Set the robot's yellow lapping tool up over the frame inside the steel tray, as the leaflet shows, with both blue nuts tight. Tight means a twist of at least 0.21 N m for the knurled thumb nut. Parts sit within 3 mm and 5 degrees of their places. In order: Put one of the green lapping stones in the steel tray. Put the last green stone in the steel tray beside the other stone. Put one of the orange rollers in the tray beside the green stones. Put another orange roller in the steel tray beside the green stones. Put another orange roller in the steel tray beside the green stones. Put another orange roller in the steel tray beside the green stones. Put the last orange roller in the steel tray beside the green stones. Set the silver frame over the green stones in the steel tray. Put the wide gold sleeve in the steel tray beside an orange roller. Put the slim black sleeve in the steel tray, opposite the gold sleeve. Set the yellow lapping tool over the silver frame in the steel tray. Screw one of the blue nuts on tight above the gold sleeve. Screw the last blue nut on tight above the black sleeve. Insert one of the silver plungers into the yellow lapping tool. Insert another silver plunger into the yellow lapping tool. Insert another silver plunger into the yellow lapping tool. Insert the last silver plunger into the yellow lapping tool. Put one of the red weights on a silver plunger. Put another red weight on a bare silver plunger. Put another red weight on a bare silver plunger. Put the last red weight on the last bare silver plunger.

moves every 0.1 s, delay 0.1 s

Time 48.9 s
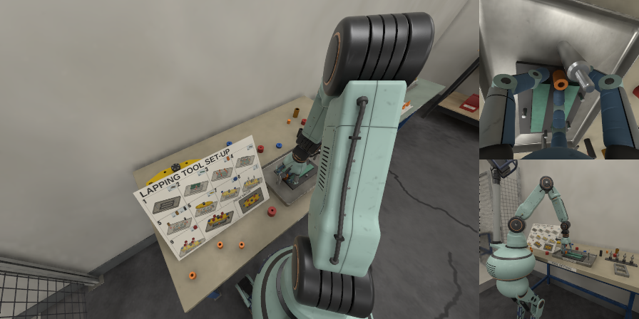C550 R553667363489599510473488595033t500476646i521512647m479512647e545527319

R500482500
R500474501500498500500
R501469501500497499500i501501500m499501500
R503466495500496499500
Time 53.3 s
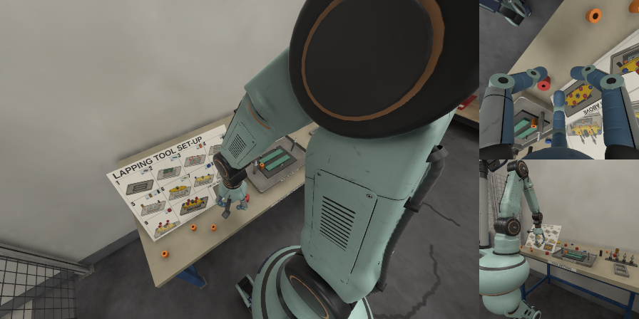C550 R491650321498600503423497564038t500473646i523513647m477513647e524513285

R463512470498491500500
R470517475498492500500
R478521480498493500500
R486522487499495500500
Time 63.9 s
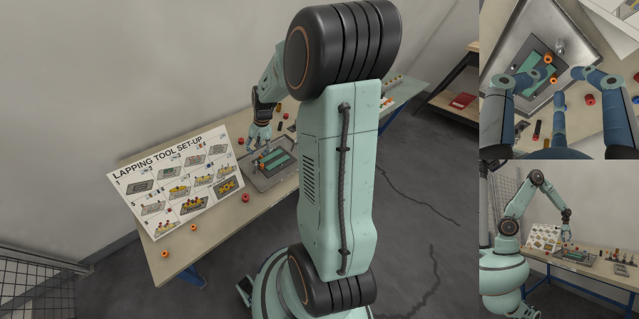C550 R518640377500600499426501568038t500473647i523513647m476514646e528524312

R473499453
R472500454499498501500
R472500455499497501500
R470500455499497500500
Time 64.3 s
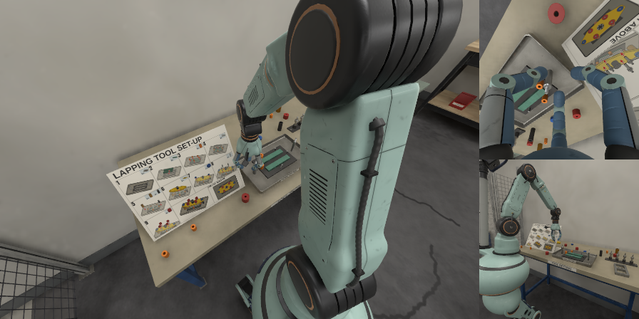C550 R506639356500600500424500565038t500473647i523513647m476514646e526517298

R469500457499498500500
R468500458499498501500
R467500459499497501500
R466500459499497501500
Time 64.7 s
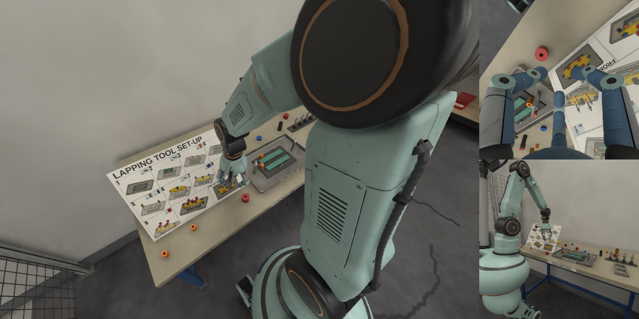C550 R492639337501600500421501562039t500473647i523513647m476514646e525514288

R464500460499497501500
R463500461499498501500
R462500462499498501500
R462500463499497501500
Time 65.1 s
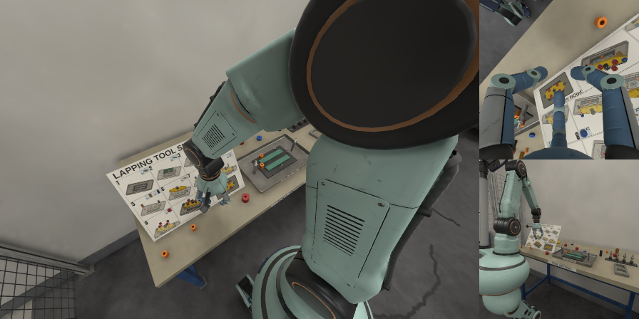C550 R477639320501600500419501559039t500473647i523513647m476514646e523513283

R460500464499497501500
R459500464499498501500
R459500465499498501500
R458501467499498501500
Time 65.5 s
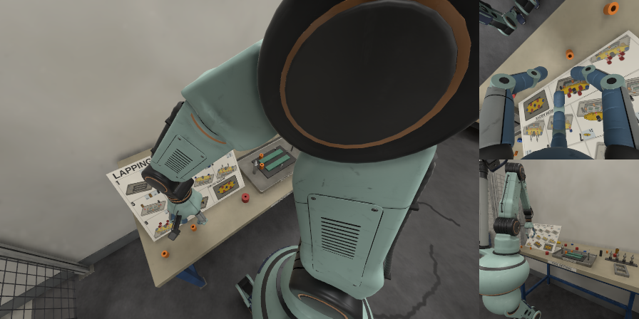C550 R459639304501600500417500555039t500473647i523513647m476514646e517514281

R457506468499498501500
R458512470499498501500
R462522474499498501500
R469530480499498501500
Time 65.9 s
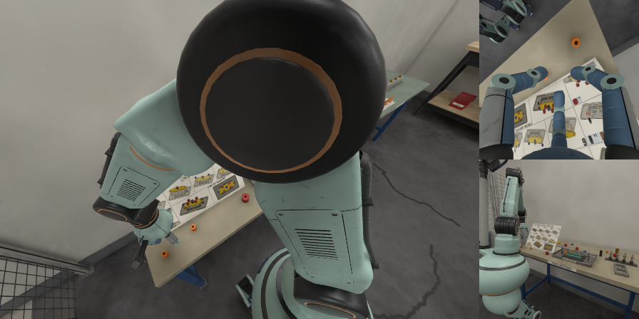C550 R443642292501600500415500553039t500473647i523513647m476514646e504518280

R479534487499498501500
R488534493
R494531497500499501500
R497525498
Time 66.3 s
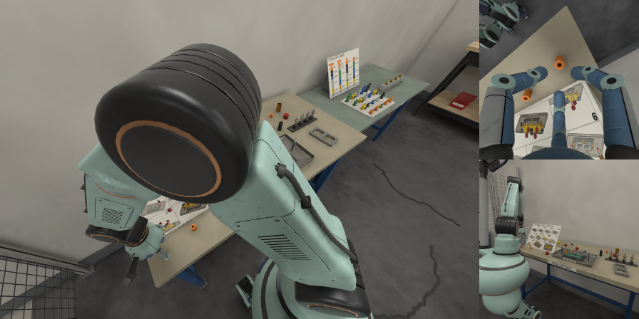C550 R434656286501600500414501551039t500473647i523513647m476514646e489526280

R499514499
hold
hold
hold
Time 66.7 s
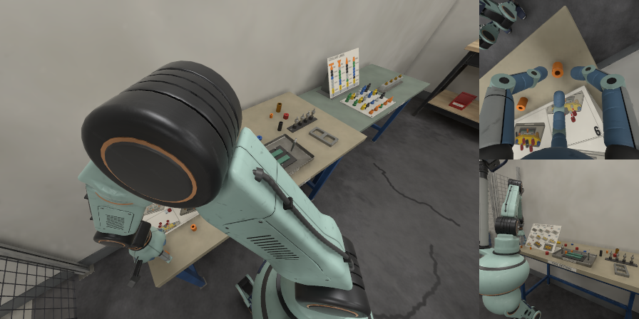C550 R433662285500600500414500550039t500473647i523513647m476514646e485529281

R501506501500499500500t500504500i497498500m503498500
R501513502t500504499i496498499m504498499
R501515501t500503500i497498500m503498500
R501513500t500504499i496497499m504498499
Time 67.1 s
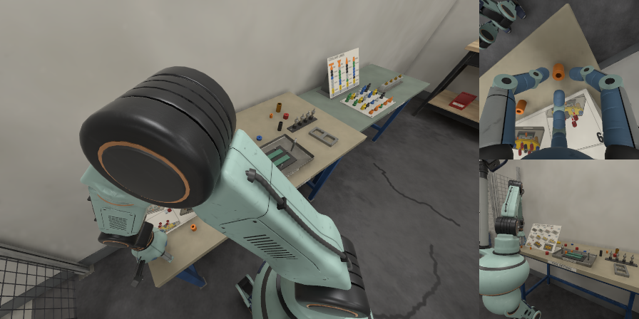C550 R433665285500600500413500550034t500476647i521512646m478513646e483531281

R500511500t500500501i500500501m500500501
R500509500m500500501
hold
hold
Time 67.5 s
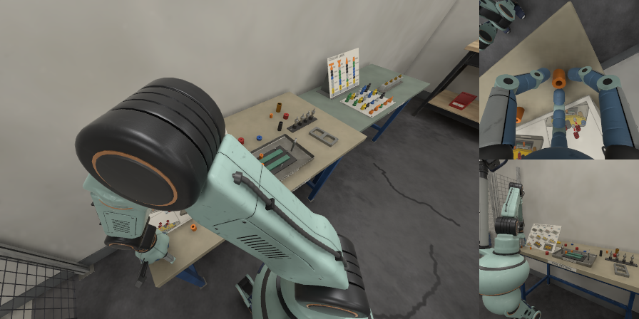C550 R434670285500600500413500550031t500477647i520511647m480512647e480534282

hold
Rt500506500i495497500m505497500
hold
Rt500506500i495497500m505497500
Rt500506499i494497499m505497499
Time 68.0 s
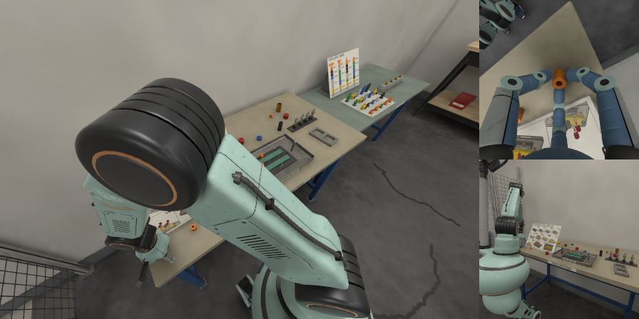C550 R434670285500600500413500550022t500482647i516509647m483510647e480534282

Rt500506500i495497500m505497500
Rt500506500i495497500m505497500
Rt500503498i496497498m504498498
Rt500507495i491494494m509495494
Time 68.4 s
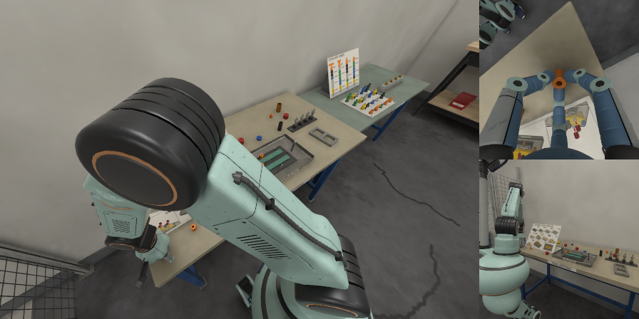C550 R434670285500600500413500550016t500485648i514508648m486508648e480534282

Rt500511493i486491490m514492491
Ri486492491
hold
Ri487493493m512492493
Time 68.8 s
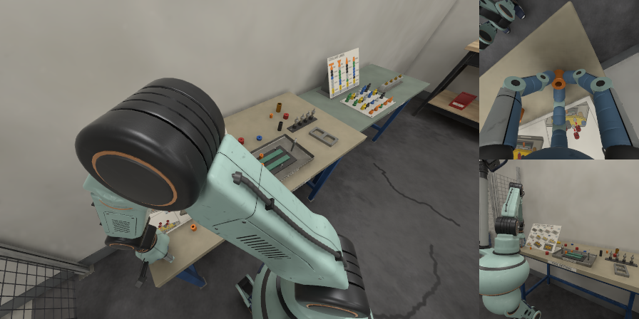C550 R434670285500600500413500550014t500485646i513507646m487508646e480534282

hold
hold
R501492501500499500500
R503482502
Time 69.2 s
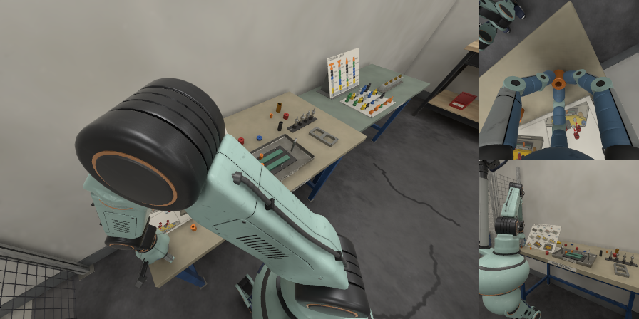C550 R434670285500600500413500550014t500485646i512508646m487508646e480534282

R511477506
R520477511
R530482518i488492493
R539487523500499499500
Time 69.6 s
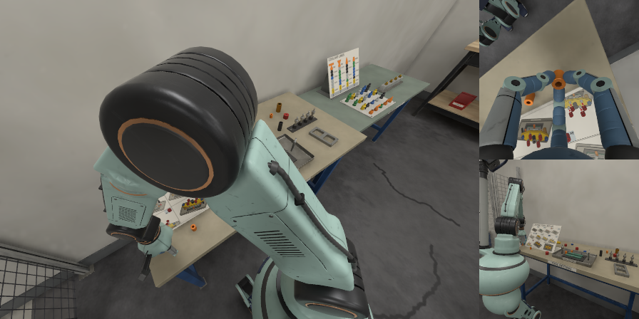C550 R440660289499600500413499549014t500485646i512508646m487508646e488527282

R543493526
R543498528500499500500
R543500529
R542500529501499499500
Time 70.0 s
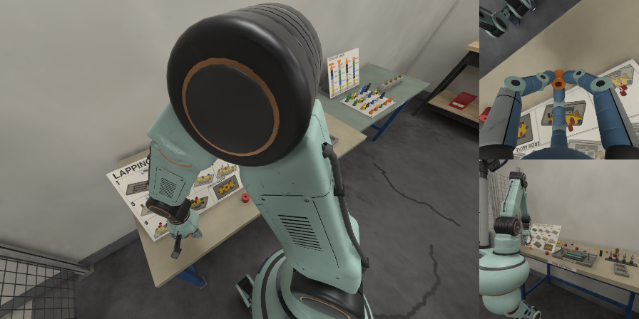C550 R459658301499600499412499547014t500485646i512507646m487508646e501521286

R542500530501498499500
R542500531
R541500532501499499500
R542500533
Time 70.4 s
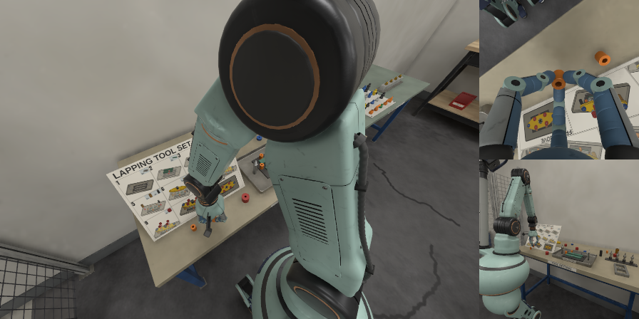C550 R478658314499600499411499546014t500485646i512507646m487508646e510518290

R541500533501499499500
R540500534
R540500535500499499500
R539500536500498498500i489491493
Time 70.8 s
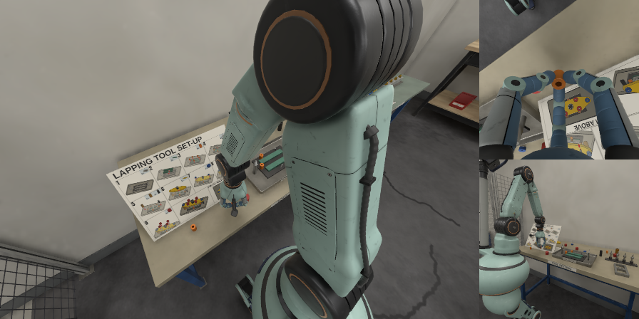C550 R493657326499600500411499545014t500485646i512507646m487508646e518517294

R539501537
R538501536501499499500
R537500537501499499500
R537500539501499499500
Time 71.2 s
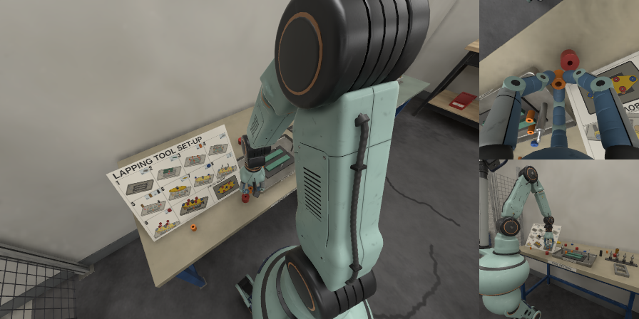C550 R512658343499600499410500543014t500485646i513507646m487508646e524519301

R536500540501498499500
R535501539
R534501540
R534500540501499499500
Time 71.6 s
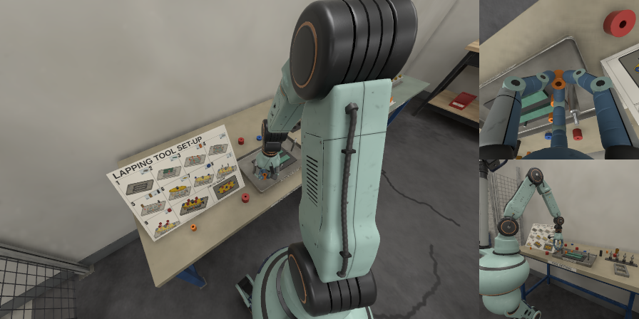C550 R528658360499600499409499541014t500485646i513507646m487508646e529522310

R533500541
R532500542500499499500
R532500542500499499500
R530500541501499499500
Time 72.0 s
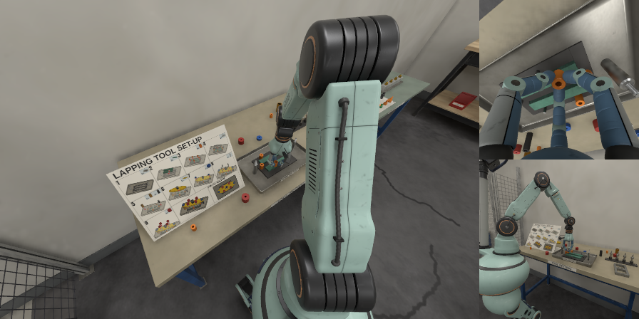C550 R543657378499600499408500539014t500485646i513507646m487508646e536529320

R528500539501499499500
R525501536
R522501533501499500500
R519501529
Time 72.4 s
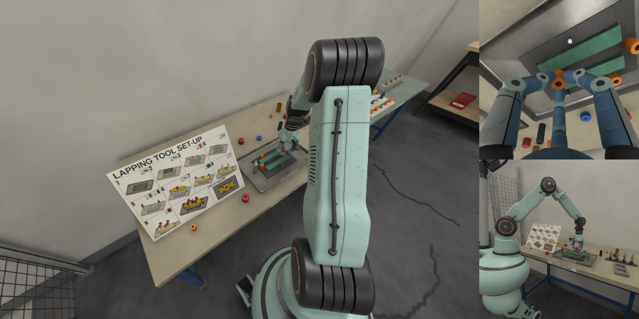C550 R555658395500600499408500538014t500485646i513507646m487508646e542537330

R515502523
R511504517
R506503510
R502501503
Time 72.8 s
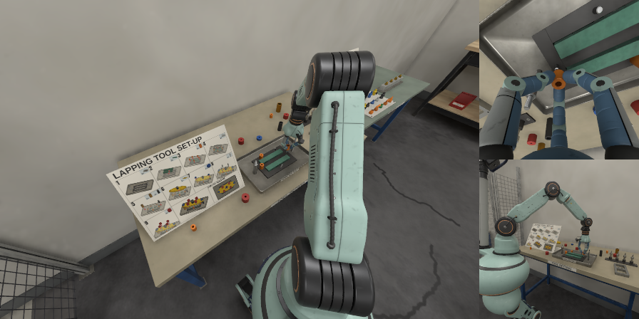C550 R561659404500600499407500538014t500485646i513507646m487508646e546544336

hold
Ri488493493m512491493
R500500500
R501503499500500499500
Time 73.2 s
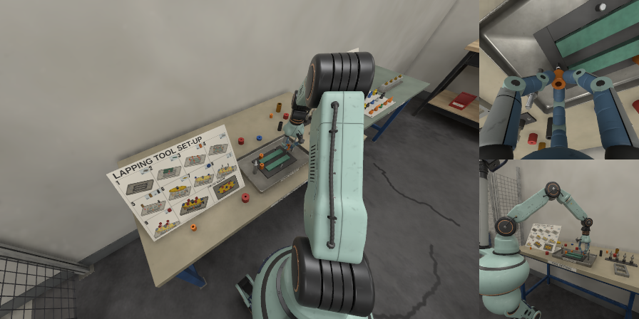C550 R561659404500600500407500538014t500485646i513507646m487507646e546544336

R501506497
R500507497
R500505499
R500504500
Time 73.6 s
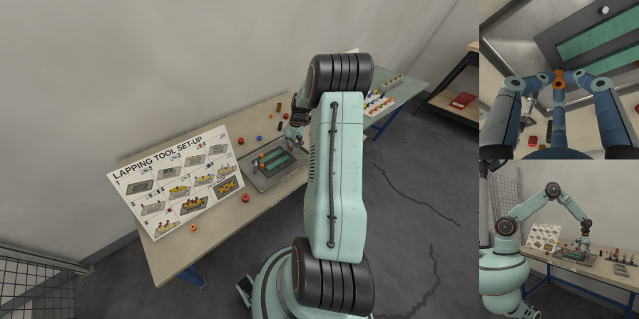C550 R562661404501600500407501538014t500485646i512507646m487507646e546544337

R500505500
R500506500
R500507500
R500507500
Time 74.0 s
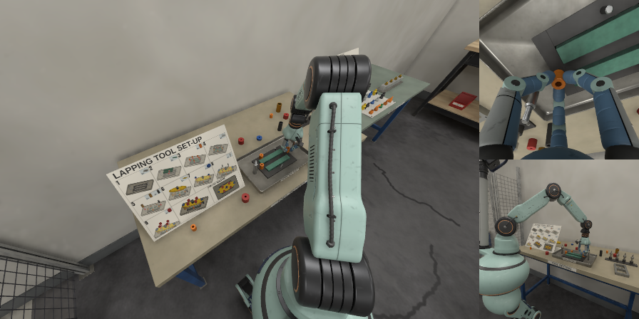C550 R562664404501600500407501538014t500485646i512507646m487507646e546546337

R500507500
R500506500i489492494
R500504500
R500502500
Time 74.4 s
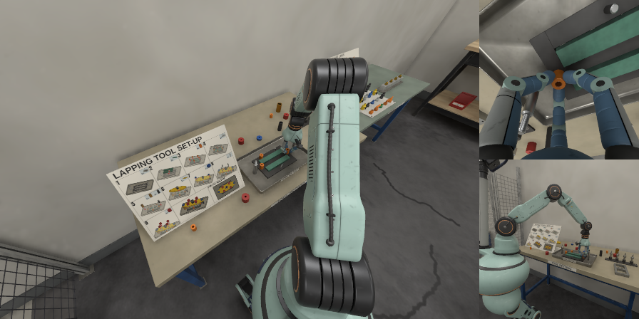C550 R562666404501600500407501538014t500485646i513507646m487507646e547547339

hold
hold
Rt500506498i494496497m506496497
Rt500501500i499500500m501500500
Rt500498500i502501500m498501500
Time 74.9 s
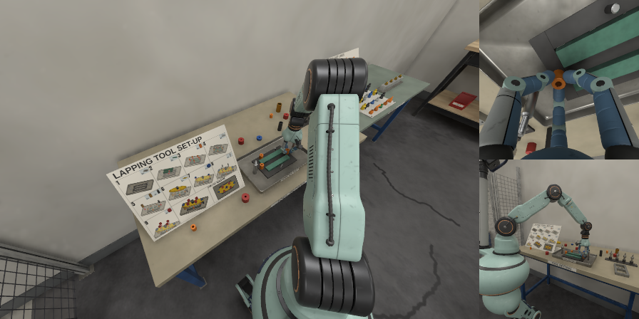C550 R562667404501600500407501538015t500485647i513507646m486507646e547547339

Rt500496500i504502500m496502500
Rt500492499i507504499m493504499
Rt500492500i507504500m493504500
Rt500495500i505503500m496503500
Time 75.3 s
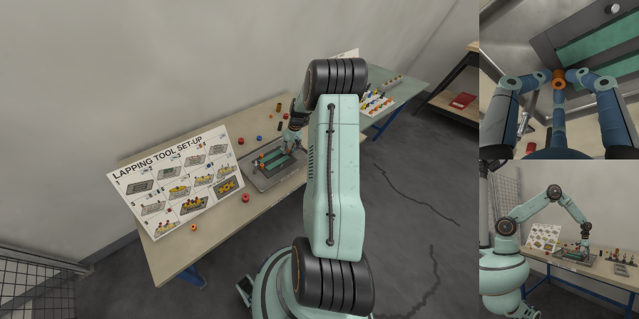C550 R562667404501600500407501538026t500479647i517510646m482510646e547547339

hold
hold
hold
R500490500499499500500t500497500i502501500m498501500
R500480498
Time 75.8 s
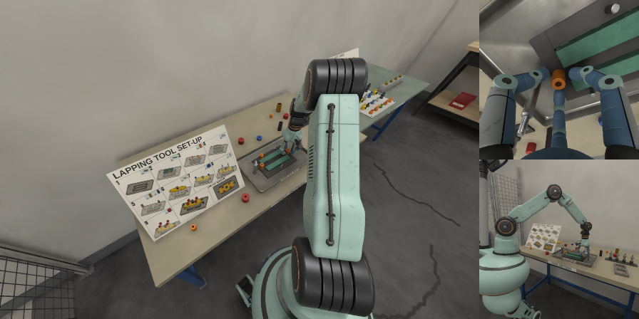C550 R562666403501600500407501538033t500475647i521512646m479512646e547547339

R496474492500496500500t500498500i502501500
R490473484500492500500
R483477473500490500500
R477484464500488500500
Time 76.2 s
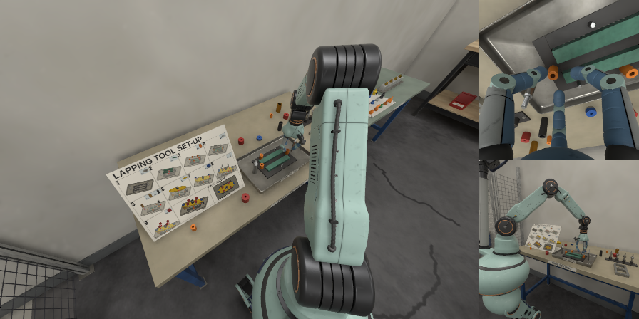C550 R559655399501600500404501529038t500473647i523513646m477513646e545540333

R473491460500487500500
R471496459499486500500
R469498458499485500500
R469499460499485500500
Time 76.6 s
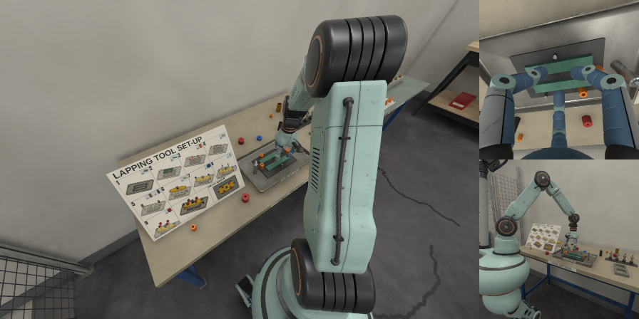C550 R546652381501600500400501509038t500473647i523513646m477513646e538529321

R468500460499485501500
R467500461499484501500
R466500462499484500500
R465500462499484500500
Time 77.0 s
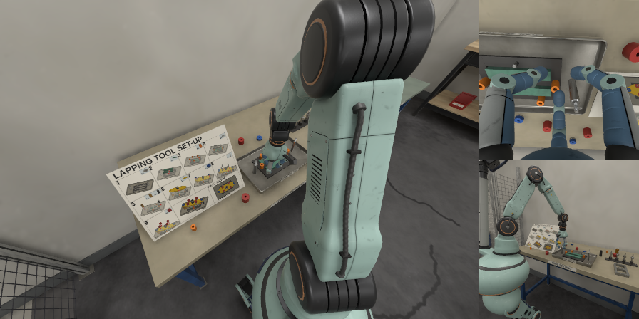C550 R532651363501600500401501485038t500473647i523513646m477513646e532522309

R464500463499484501500
R464500465500484501500
R463500466499484501500
R461500467499484501500
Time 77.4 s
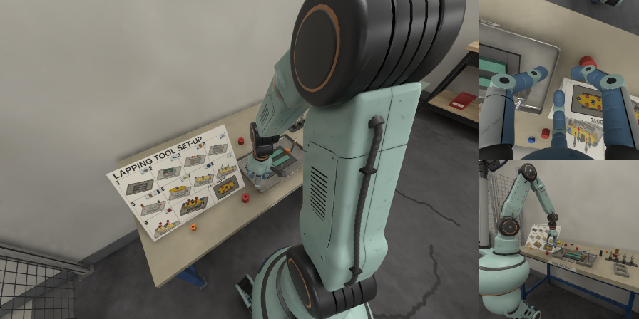C550 R516651347501600501408501461038t500473647i523513646m477513646e527517299

R460500467499483501500
R459500467499483501500
R459500469499484501500
R458500471499485501500
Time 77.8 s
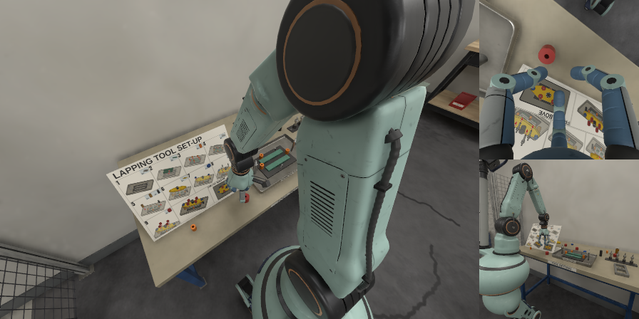C550 R500651334501600500419501441038t500473647i523513646m477513646e523515292

R457500472499485501500
R457500472499485501500
R456500473499485501500
R455501475499486501500
